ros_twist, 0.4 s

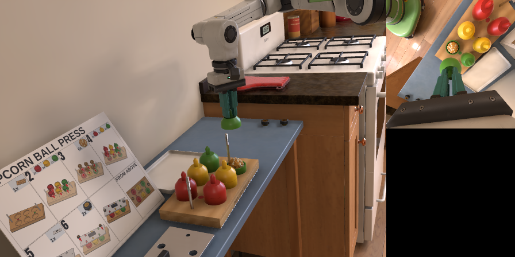R 711 6 202, 1 0 -100, 74 68 1, 13. Base. Camera 388 1077 598, 36 -86 -36, -93 -33 -14

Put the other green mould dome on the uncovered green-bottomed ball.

twist: {linear: {x: -0.024, y: 0.079, z: -0.147}, angular: {x: -0.01, y: 0.00, z: 0.00}}
gripper: {position: 0.000}
cmd_vel: {linear: {x: 0.000, y: 0.000}, angular: {z: 0.000}}
